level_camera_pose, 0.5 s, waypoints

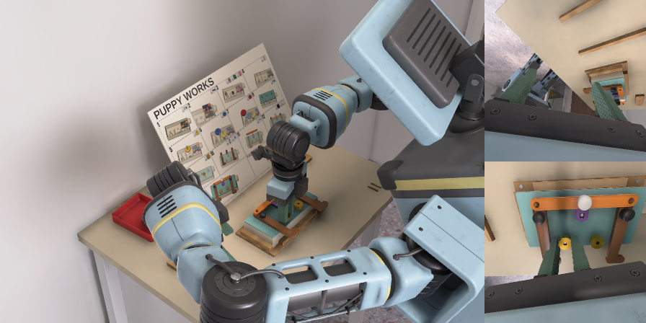R 90 1003 1053, 1 100 0, 49 0 87, 19. L -35 940 889, 50 87 7, -15 1 99, 90. Base. Camera 1068, -1 63 78, 100 1 0
R522751513501600500549500587019 L491735472550587507485501599090 B500500500

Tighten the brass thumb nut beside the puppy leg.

R522751513501600500600499500011
